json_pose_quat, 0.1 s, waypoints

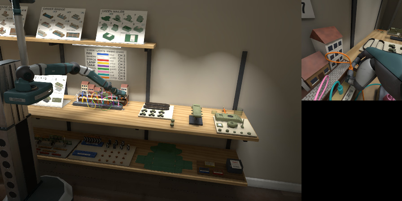R 550 653 70, -11 61 -79, 98 21 2, 2, tips 17 34 107, 18 57 108, 7 45 63. Base. Camera 1104 -1371 822, -13 93 -35, 99 15 4
{"arm": {"position": [0.550, 0.653, 0.070], "rotation": [0.247, -0.592, -0.737, -0.213], "gripper": 0.002, "thumb": [0.017, 0.034, 0.107], "index": [0.018, 0.057, 0.108], "middle": [0.007, 0.045, 0.063]}, "base": [0.000, 0.000, 0.000]}

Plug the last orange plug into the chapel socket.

{"arm": {"position": [0.550, 0.654, 0.074], "rotation": [0.247, -0.591, -0.738, -0.212], "gripper": 0.000, "thumb": [0.020, 0.049, 0.098], "index": [0.022, 0.042, 0.099], "middle": [0.007, 0.044, 0.064]}}
